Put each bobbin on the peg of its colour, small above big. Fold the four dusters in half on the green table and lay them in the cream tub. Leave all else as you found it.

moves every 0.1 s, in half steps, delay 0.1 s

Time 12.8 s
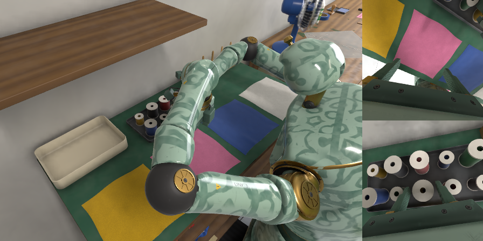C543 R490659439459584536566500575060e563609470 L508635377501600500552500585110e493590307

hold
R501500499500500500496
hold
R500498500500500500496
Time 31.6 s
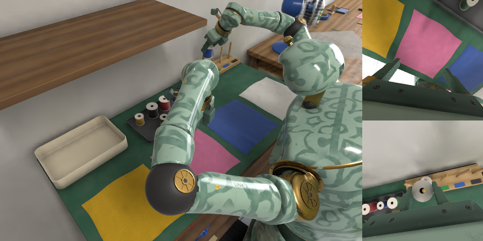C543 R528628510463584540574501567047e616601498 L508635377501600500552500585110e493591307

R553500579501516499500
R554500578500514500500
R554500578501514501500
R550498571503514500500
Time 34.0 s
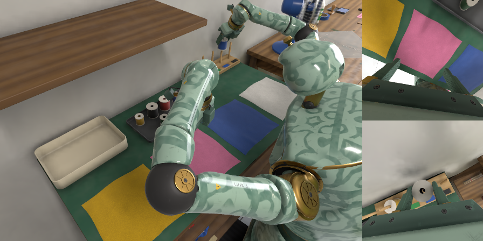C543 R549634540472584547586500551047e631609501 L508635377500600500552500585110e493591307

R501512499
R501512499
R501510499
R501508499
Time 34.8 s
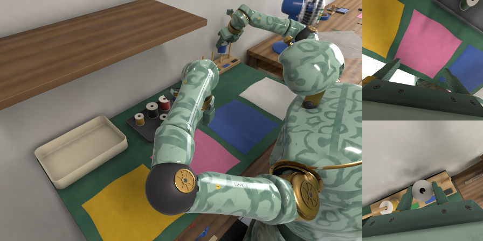C543 R549639540472584547586500551047e632611501 L508635377500600500552500585110e493591307

R501512499
R501510499
R501510499
R501510499
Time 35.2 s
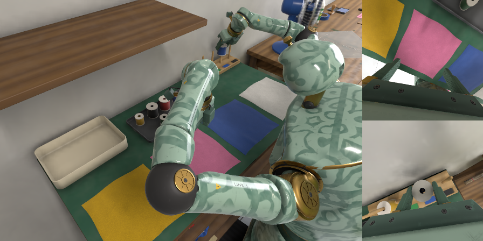C543 R549642540472584547586500551047e633612501 L508635377500600500552500585110e493591307

R501510499
R501510499
R500510500
R500510500
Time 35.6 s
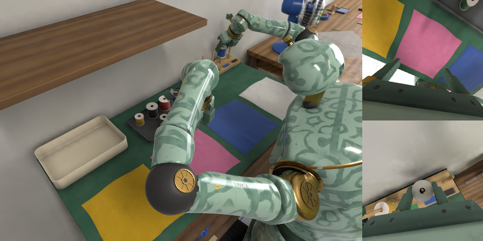C543 R549644540472584547586500551047e633613502 L508635377500600500552500585110e493591307

R501510499
R501510499
R501510499
R501510499
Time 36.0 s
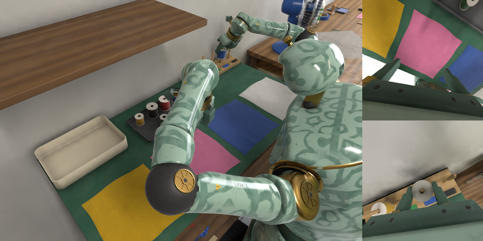C543 R549647540472584547586500551047e633614502 L508635377500600500552500585110e493591307

R501510499
R501510499
R501510499
R501510499
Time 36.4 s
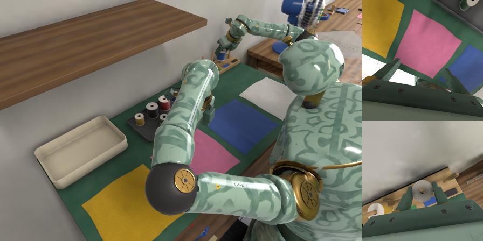C543 R549649540472584547586500551047e634615502 L508635377500600500552500585110e493591307

R501510499
R501510499
R501510499
R501510499
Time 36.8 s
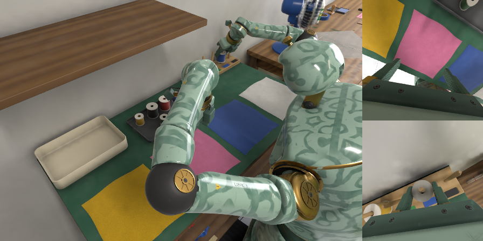C543 R549652540472584547586500551047e634616502 L508635377500600500552500585110e493591307

R501510499
R501510499
R501510499
R500508500
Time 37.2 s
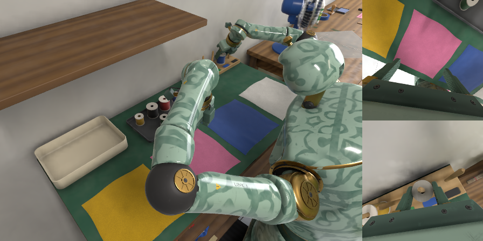C543 R549654540472584547586500551047e634617502 L508635377500600500552500585110e493591307

R499504499
hold
R501500499
hold
R501500499500500500514
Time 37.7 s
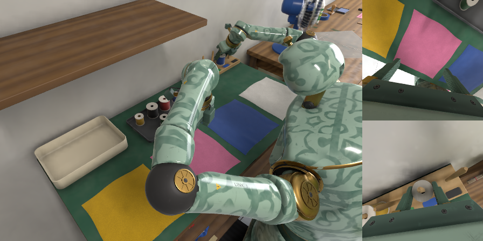C543 R549655540472584547586500551047e634617502 L508635377500600500552500585110e493591307

hold
hold
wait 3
R503494497
R504488493
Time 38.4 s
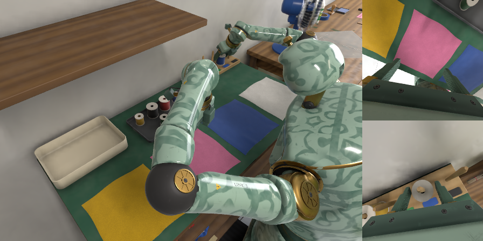C543 R549656540472584547586500551061e634618502 L508635377500600500552500585110e493591307

R507476487
R510464482
R516454474
R517446465
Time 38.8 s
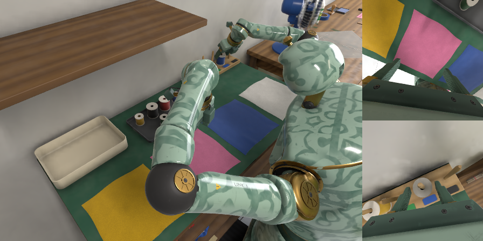C543 R550651538472584547586500551061e636616502 L508635377500600500552500585110e493591307

R501450452500498500500
R482462440500494500500
R461480432500494500500
R451492431500494500500
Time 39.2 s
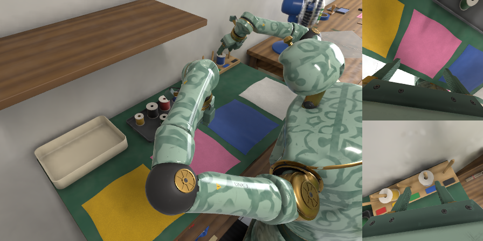C543 R550642529471584546585500553061e636613501 L508635377500600500552500585110e493591307

R447500432499492499500
R447500432499492499500
R445500431500492500500
R445500431500492503500
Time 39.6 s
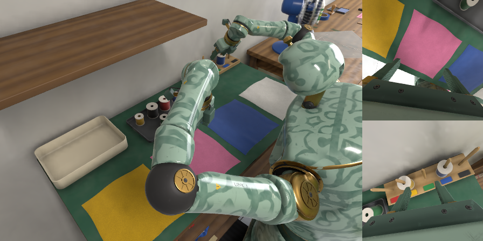C543 R540641515469584545582500557061e626609501 L508635377500600500552500585110e493591307

R447502432499492501500
R447502432500492500500
R447500432500492500500
R447500432500492500500
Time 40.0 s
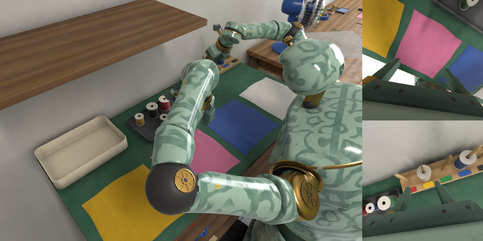C543 R528642501467584543579500561061e613606500 L508635377500600500552500585110e493590307

R447500432499492501500
R447500432499492501500
R447500432500492500500
R447504432500492500500
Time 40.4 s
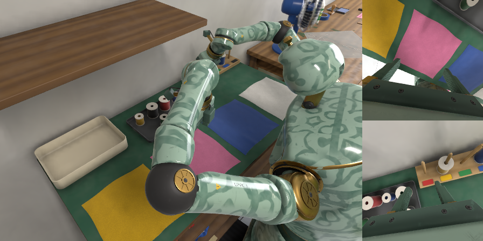C543 R517642487464584541576500565061e600604496 L508635377500600500552500585110e493590307

R451518439501492501500
R458534452500494503500
R470550476
R483560500
